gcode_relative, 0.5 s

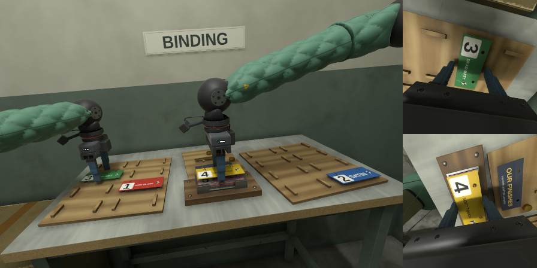R 636 -58 67, 0 0 -100, 97 -26 0, 55. L 879 271 32, 0 0 -100, 96 -29 0, 69. Camera 201 148 331, 89 -33 -30, -37 -93 -7

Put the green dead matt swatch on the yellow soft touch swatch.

T1 G91 G1 X-0.4 Y0.5 Z-6.5 A0.0 B0.0 C0.0 S52.4
T2 G91 G1 X0.2 Y-0.2 Z-8.3
